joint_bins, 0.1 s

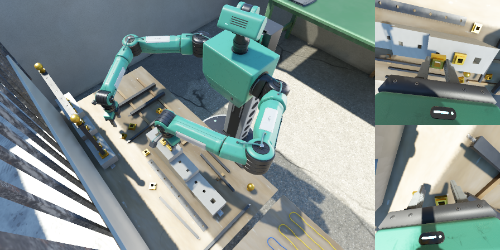R joints 88 48 -96 83 -91 82 -97, 671 -338 56, 0 0 -100, -75 -67 0, 60. L joints 105 27 -98 100 -78 86 -109, 567 72 190, 0 0 -100, -1 -100 0, 33. Torso joints 591. Base. Camera 805 517 1121, -34 -43 -84, -76 65 -3

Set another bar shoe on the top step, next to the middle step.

129 129 128 131 128 129 131 138 127 128 127 128 127 127 128 0 128 128 128 128
